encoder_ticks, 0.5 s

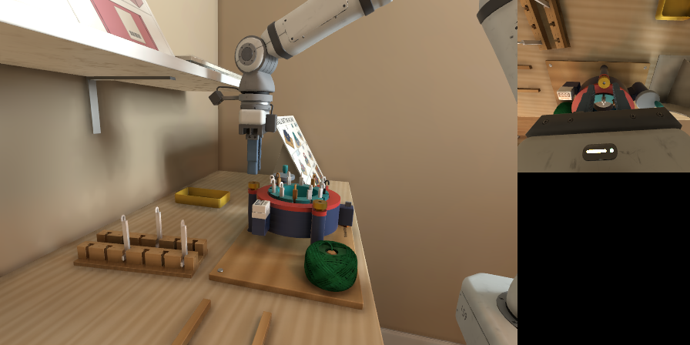R joints 7 21 94 0 65 160, 585 -61 941, -1 0 -100, 23 -97 0, 33. Torso joints 359. Base. Camera 362 482 1060, 36 -91 -22, -93 -37 3
2124,2288,3121,2050,2786,3869,33,359,0,0,2048

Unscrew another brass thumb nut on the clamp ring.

2125,2303,3147,2050,2746,3867,33,359,0,0,2048
